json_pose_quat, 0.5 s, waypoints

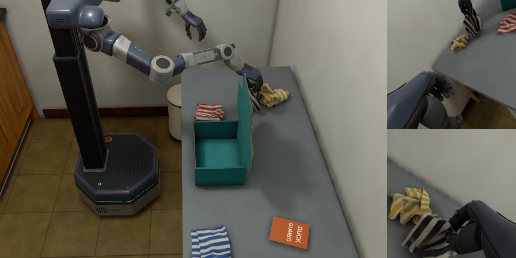R 742 -182 937, 14 -1 -99, 98 -12 14, 0, tips 15 43 122, 21 58 125, 4 58 124, -13 54 122, -28 56 109. L 489 251 942, 12 -7 -99, -86 49 -14, 43, tips 15 -18 124, 21 -76 125, 4 -76 125, -12 -76 122, -27 -78 109. Base. Camera 448 -1612 2044, 1 72 -69, 100 -2 0
{"right": {"position": [0.742, -0.182, 0.937], "rotation": [0.051, 0.747, 0.661, 0.048], "gripper": 0.000, "thumb": [0.015, 0.043, 0.122], "index": [0.021, 0.058, 0.125], "middle": [0.004, 0.058, 0.124], "ring": [-0.013, 0.054, 0.122], "little": [-0.028, 0.056, 0.109]}, "left": {"position": [0.489, 0.251, 0.942], "rotation": [0.034, -0.503, 0.862, -0.059], "gripper": 0.043, "thumb": [0.015, -0.018, 0.124], "index": [0.021, -0.076, 0.125], "middle": [0.004, -0.076, 0.125], "ring": [-0.012, -0.076, 0.122], "little": [-0.027, -0.078, 0.109]}, "base": [0.000, 0.000, 0.000]}

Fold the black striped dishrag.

{"right": {"position": [0.746, -0.184, 0.937], "rotation": [0.052, 0.748, 0.660, 0.048], "thumb": [0.016, 0.049, 0.120], "index": [0.020, 0.052, 0.123], "middle": [0.004, 0.056, 0.123]}, "left": {"position": [0.488, 0.251, 0.942], "thumb": [0.015, -0.018, 0.125]}}
